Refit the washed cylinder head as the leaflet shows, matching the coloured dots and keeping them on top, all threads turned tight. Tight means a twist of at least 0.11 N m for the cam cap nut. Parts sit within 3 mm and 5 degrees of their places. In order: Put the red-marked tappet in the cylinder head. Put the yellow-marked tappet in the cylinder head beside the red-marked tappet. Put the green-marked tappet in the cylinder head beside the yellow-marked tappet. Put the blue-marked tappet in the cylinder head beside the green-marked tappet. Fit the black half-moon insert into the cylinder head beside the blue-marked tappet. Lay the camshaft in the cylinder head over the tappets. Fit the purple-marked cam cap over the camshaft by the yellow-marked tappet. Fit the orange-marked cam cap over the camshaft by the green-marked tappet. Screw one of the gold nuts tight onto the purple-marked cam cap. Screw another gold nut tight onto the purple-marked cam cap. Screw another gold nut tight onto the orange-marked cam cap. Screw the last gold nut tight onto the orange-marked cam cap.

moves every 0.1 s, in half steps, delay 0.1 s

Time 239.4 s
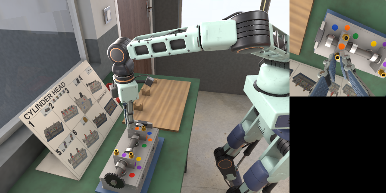C534 R480638409500600500527500404012e565554392

R500500500500602500500
R500500500500602500500
R500500500498600499500e499520488
R501500498498602499500
R499500497500602500500e498520490
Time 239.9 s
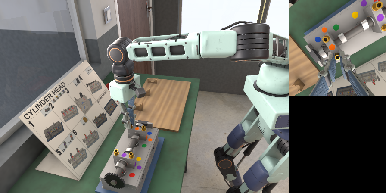C534 R480639410501600500437500423012e564559389

R499500497500602500500
R499500497500600500500e500518491
R499500497498600499500
R499500497497602501500e499516493
R497498496499602502500
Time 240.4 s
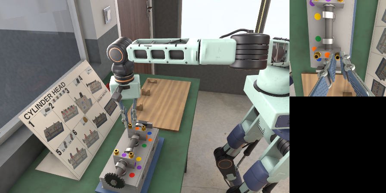C534 R480639410501600499400501508012e564564387

R497498496500602500500e499518493
R497498496499602502500
R497498496499594502500e501512494
R496498498499558502500
R496498498499522502500
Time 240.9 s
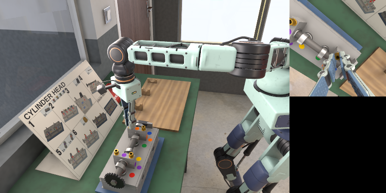C534 R481639410501600499444501583012e564568385

hold
hold
R496498498499500502510
hold
R498500499500500500500
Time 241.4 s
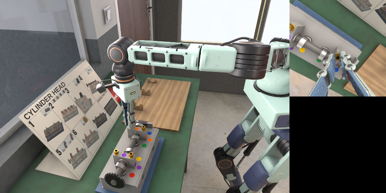C534 R480639409500600499447501585018e564568384

hold
hold
hold
R500484500
R500468500
R502456501499490506500
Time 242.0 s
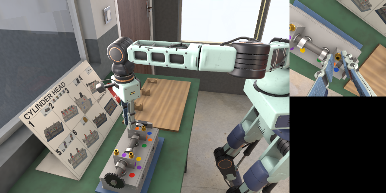C534 R480638409500600499447501585022e564568385

R504452502497480512538e525472490
R508454502498472514500
R509462504499470517500
R510466502500470518500
R512466503502470519500
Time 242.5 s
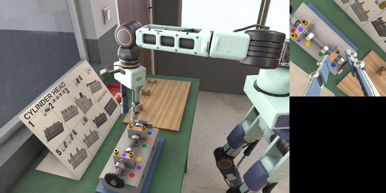C534 R481626410490599496432496574048e571560382

R512466503503470517500
R514468504503470517500e541474488
R514468504505470518500e544476487
R516468503505470518500e544474490
R516468503507470519500
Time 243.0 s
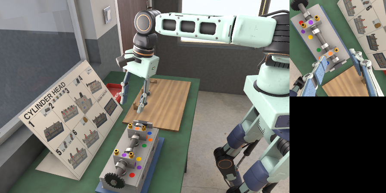C534 R485617411474596493416481551060e583551379

R515470505507472519500
R514474502508474517500
R512476503507478514500
R510480502505486509500
R508484502502494505500
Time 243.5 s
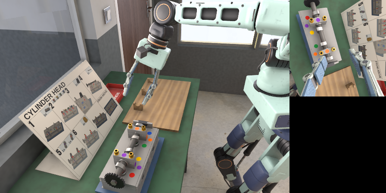C534 R489609411460591490411464527060e594544377

hold
hold
hold
R500500500
hold
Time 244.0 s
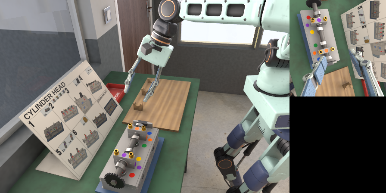C534 R490607412458590489411461524060e596543377

hold
hold
hold
hold
hold
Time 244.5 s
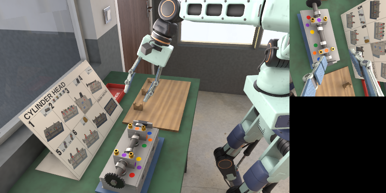C534 R490607412458590490411461524060e596543377

hold
hold
hold
hold
hold
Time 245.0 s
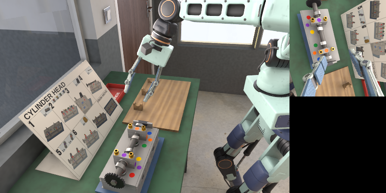C534 R490607412458590490411461524060e596543377

done
